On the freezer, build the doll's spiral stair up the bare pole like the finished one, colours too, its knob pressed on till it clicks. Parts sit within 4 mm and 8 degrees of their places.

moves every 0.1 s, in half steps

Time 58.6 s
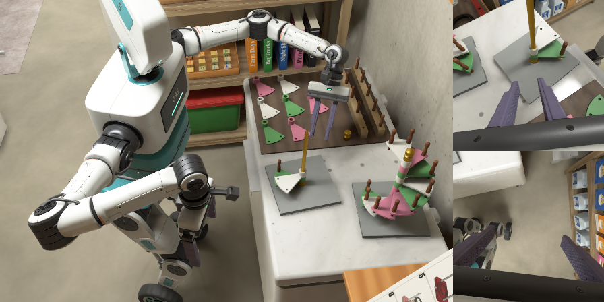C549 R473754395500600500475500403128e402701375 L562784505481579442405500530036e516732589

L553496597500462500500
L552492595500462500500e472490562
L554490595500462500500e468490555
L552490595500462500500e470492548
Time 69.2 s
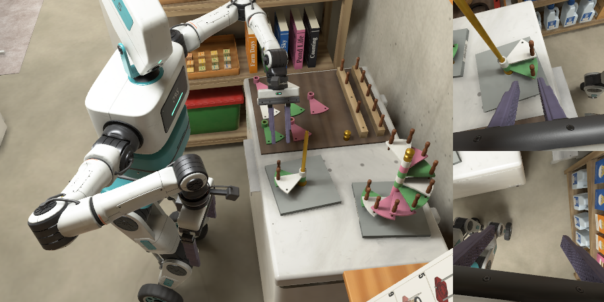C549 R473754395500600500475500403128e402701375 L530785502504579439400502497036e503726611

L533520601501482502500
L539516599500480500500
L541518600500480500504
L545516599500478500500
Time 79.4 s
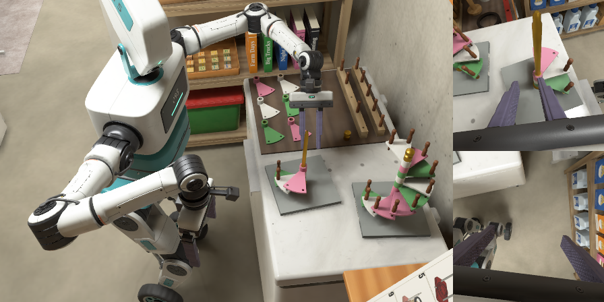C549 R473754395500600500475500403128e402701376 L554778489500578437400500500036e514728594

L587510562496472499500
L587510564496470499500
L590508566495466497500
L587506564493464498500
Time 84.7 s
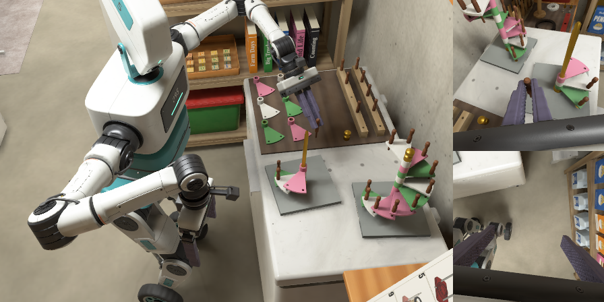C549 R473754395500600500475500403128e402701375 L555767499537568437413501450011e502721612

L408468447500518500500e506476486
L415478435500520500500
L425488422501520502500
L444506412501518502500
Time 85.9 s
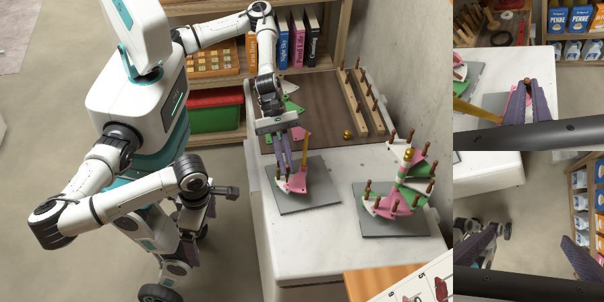C549 R473753395500600500475500403128e402701376 L531776461519569431403501475011e517720583

hold
hold
L500500500
L500502500500500500506
L502504499
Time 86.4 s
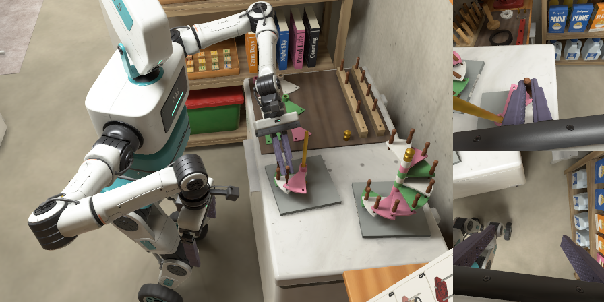C549 R473754395500600500475500403128e402701376 L531777462519569431403501475011e517721583

L504508499
L504510499
L502512499
L500512500
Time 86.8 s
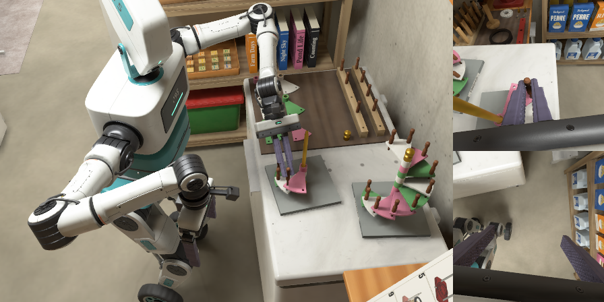C549 R473754395500600500475500403128e402701376 L532779461519569431403501475012e517722583

L500512500
L500512500
L500512500
L501510502
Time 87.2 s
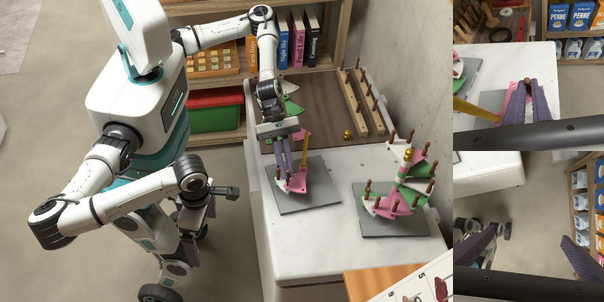C549 R473754395500600500475500403128e402701376 L532782461519569431403501475012e517724583

L501510502
L498512501
L500512500
L500512500
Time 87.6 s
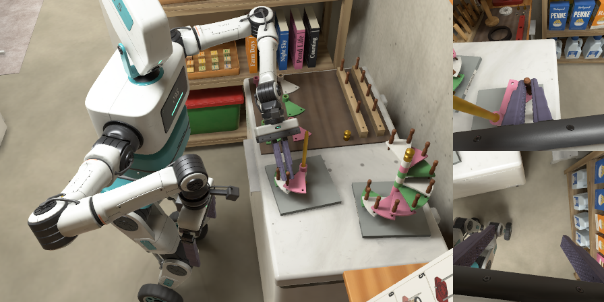C549 R473754395500600500475500403128e402701376 L532784462519569431403501475012e517725583

L500512500
L500510500
L500510500
hold
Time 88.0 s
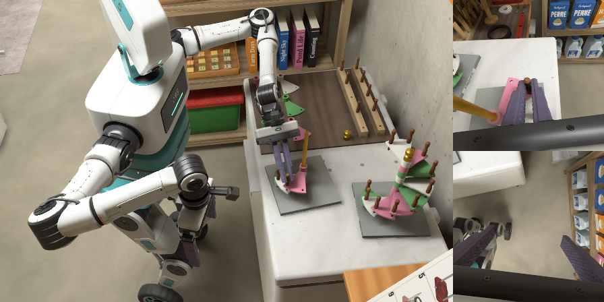C549 R473754395500600500475500403128e402701376 L532787462519569431403501475012e518727583

L500502500
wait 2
L500502500502500499513
hold
L500502500500500500500
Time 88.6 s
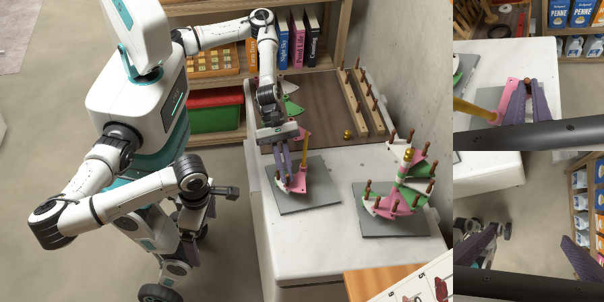C549 R473754395500600500475500403128e402701376 L532787462519570431403502475020e518727582

L500500500
hold
hold
hold
hold
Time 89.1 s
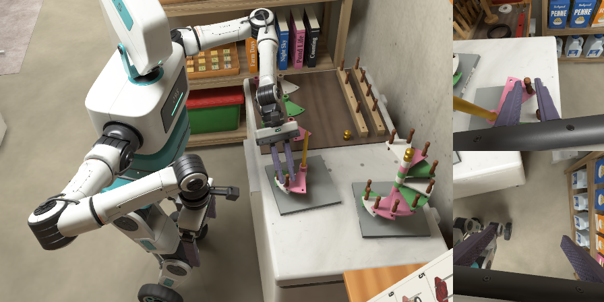C549 R473754395500600500475500403128e402701376 L532787462519570431403501475025e518727582

L499486504
L498468509500500500503
L496450516e492464515
L495444518500500500504
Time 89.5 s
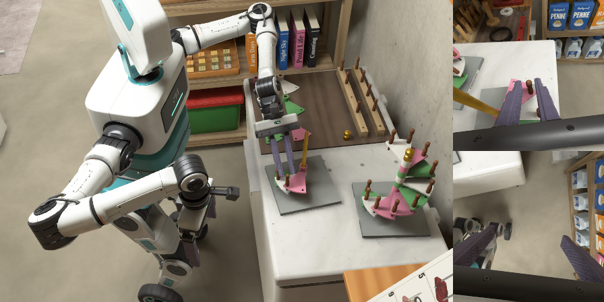C549 R473754395500600500475500403128e402701376 L531779464519570431403502475025e517723585

L492460523
L486482531
L478498554502498501500
L470508577502498501503
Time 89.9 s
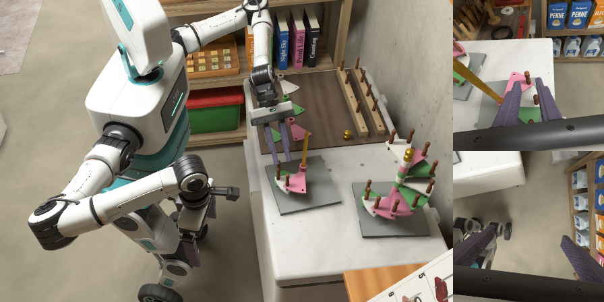C549 R473754395500600500475500403128e402701376 L528775474520570432404502474032e513720593

L469516594504496501500
L471520600505494503500e448506588
L475520601507494502500
L479518602507494502504
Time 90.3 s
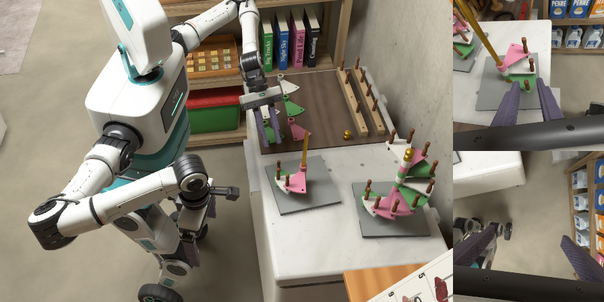C549 R473754395500600500475500403128e402701376 L522779496522573435405502470035e502722612

L484520604507492502500
L487520606509490504500
L489518605509490504500
L493518606509490504504
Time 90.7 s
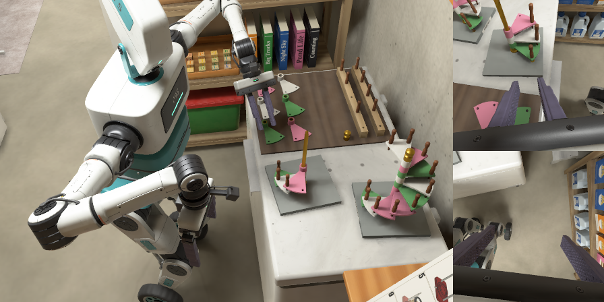C549 R473754395500600500475500403128e402701376 L519783519525576441407502463039e483727629

L496518607510490505500
L497518607510490505500
L497518607510490505500
L498516609512490505504e400528522
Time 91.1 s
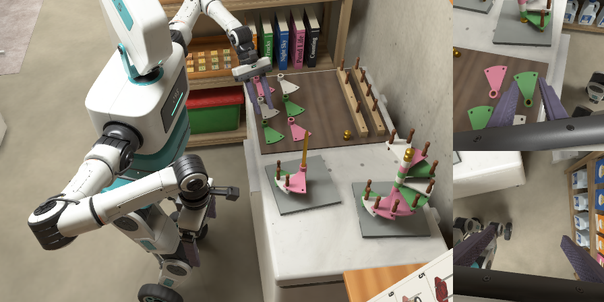C549 R473754395500600500475500403128e402701376 L518787542527581448410501456043e460732639

L498516609511490503500
L499516606509488504500
L497518607508488506500
L497516607508490506503e429516498
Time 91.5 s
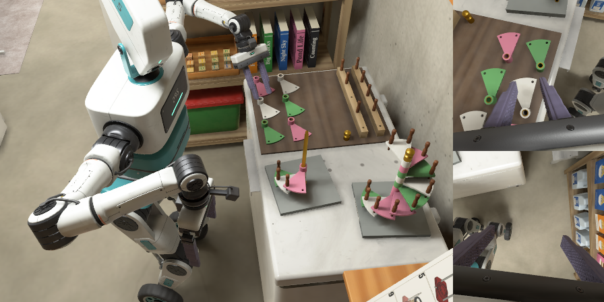C549 R473754395500600500475500403128e402701376 L518790566528585455414501449047e440737640

L496516607508490506500e440518492
L493518606508490506500e443516491
L491518605508490506500e452508491
L489518605508490506503e458504491
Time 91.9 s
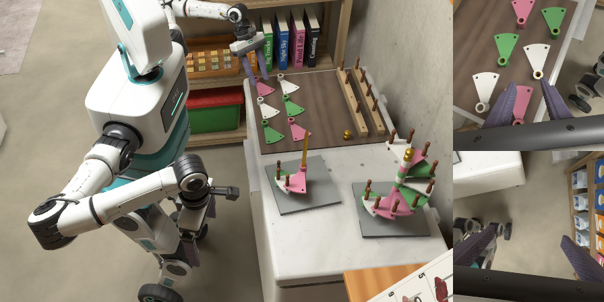C549 R473754395500600500475500403128e402701375 L516794589528588462418501443050e427741639

L486518602506492505500e462504490
L483518594506494505500e471502492
L487514570503494503500e477502494
L492508544
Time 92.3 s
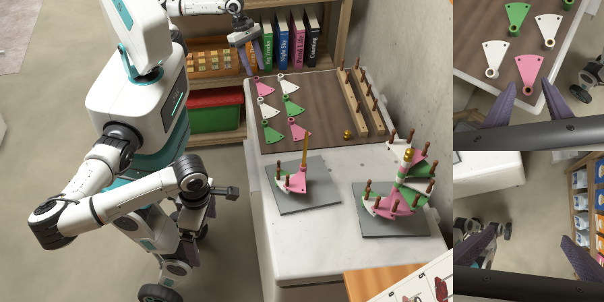C549 R473754395500600500475500403128e402701376 L513797607527589465421500439050e420742637

L496504522
L498502507502500501500
L500500500
hold
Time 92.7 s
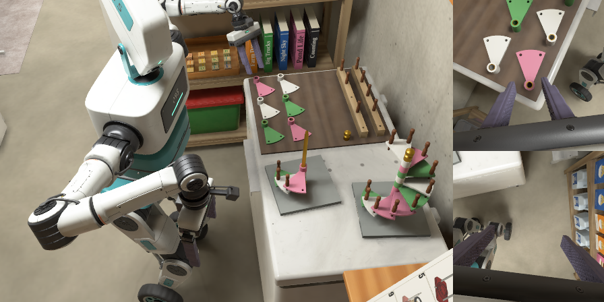C549 R473754395500600500475500403128e402701376 L513797608527590465421500439050e420741637

hold
hold
L503512495500500500495
L504524493500500500488
L504538493
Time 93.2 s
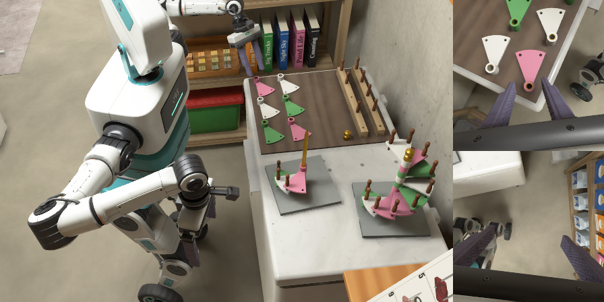C549 R473754395500600500475500403128e402701376 L513800608527590466421500439050e420741637

L505544494500500500487e504506501
L503540497
L502530499
L500516500
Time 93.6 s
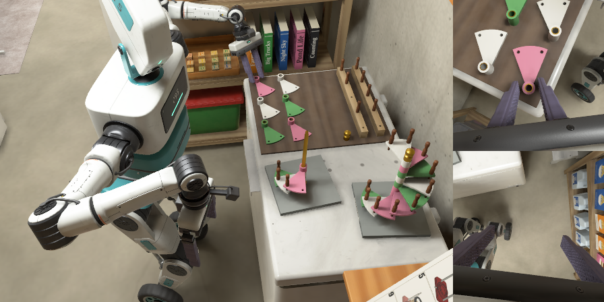C549 R473754395500600500475500403128e402701376 L514808607526590465421500439037e421742637

hold
hold
L500500500500500500478
hold
hold
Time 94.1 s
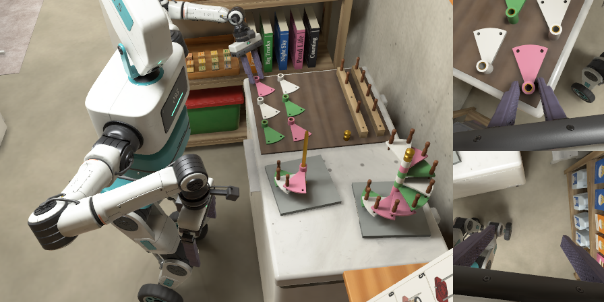C549 R473754395500600500475500403128e402701376 L514809607527590465421500439026e421742637

hold
L500496500
L500482500
L499464498
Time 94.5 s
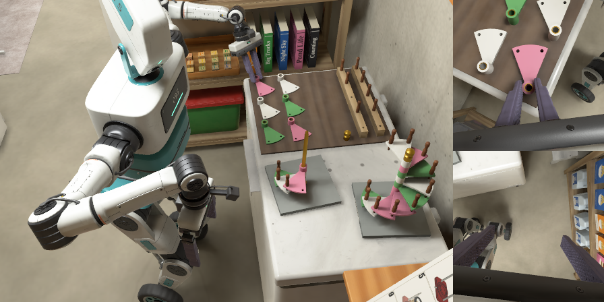C549 R473754395500600500475500403128e402701376 L514807607527590466421500439023e421741637

L502442485e504498501
L507424467e516498504
L514424442500504500500e532494510
L520434419e548492513
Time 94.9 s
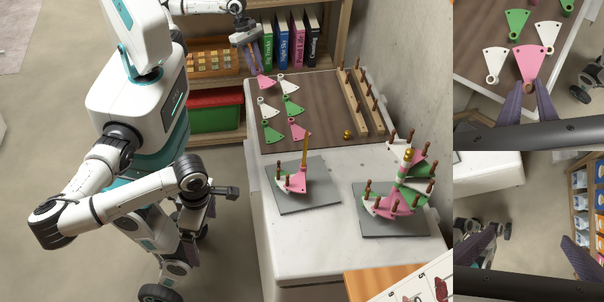C549 R473754395500600500475500403128e402701376 L515793600526590466420500440023e424740638

L523444406498504501500e560490514
L522448404498504501500
L522450404498504501500
L522450402499506498500
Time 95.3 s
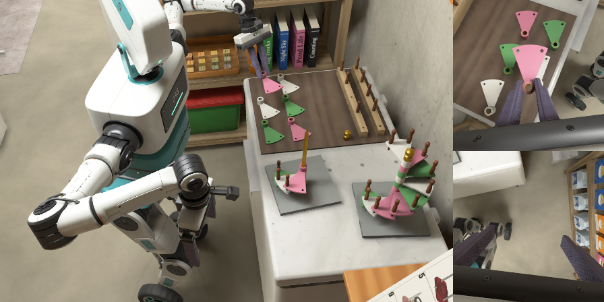C549 R473753395500600500475500403128e402701375 L520781579525590465419500442023e441737641

L522448404
L523446406498504499500
L523446406498504501500
L523444406498504501500
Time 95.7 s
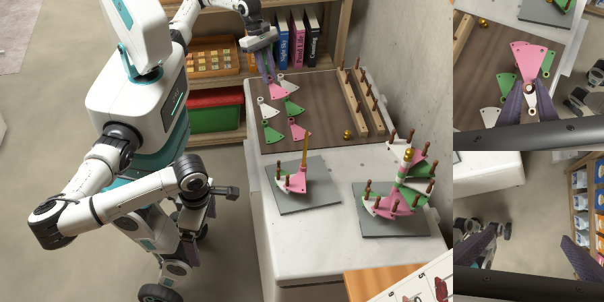C549 R473754395500600500475500403128e402701375 L525769558524590464417500445023e463730638

L523442406498504501500
L522442408500506500500
L523440408499506498500e590450443
L523440408499506498500
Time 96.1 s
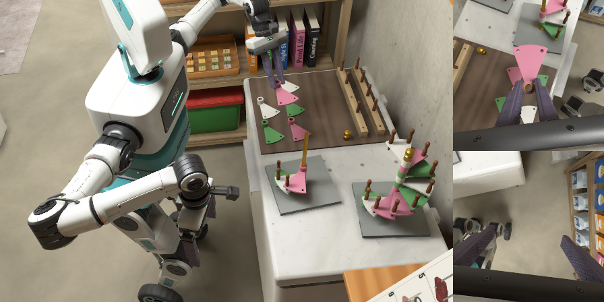C549 R473754395500600500475500403128e402701376 L530756538522590463415500448023e485720627

L522440408498506499500
L523444408498506499500
L525446407498506499500
L525450405500508500500
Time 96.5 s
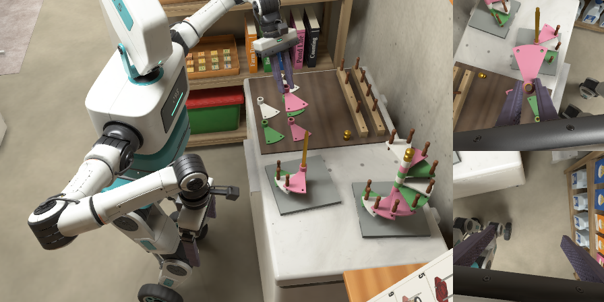C549 R473753395500600500475500403128e402701376 L535744517521590462412500452023e501710610

L526458401499508498500e545458412
L526466397498510499500e538462408
L528480396498510499500
L528494396499510498500
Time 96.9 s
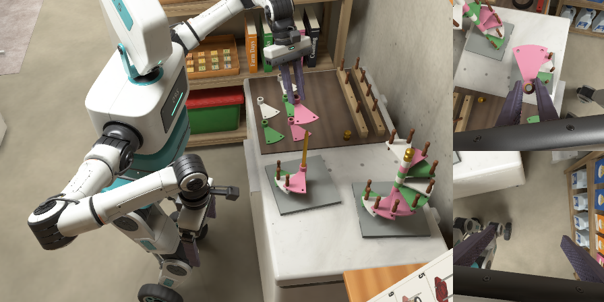C549 R473754395500600500475500403128e402701376 L540737495517590461409499458023e510702589

L526510403499510498500
L524522416498510499500
L518524447
L508522477498502499500
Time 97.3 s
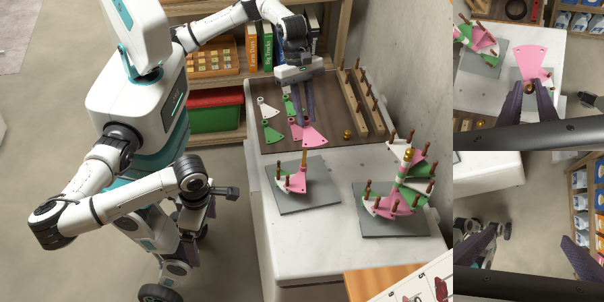C549 R473754395500600500475500403128e402701376 L545740477515590460407500464023e514702573

L502514493
hold
hold
hold
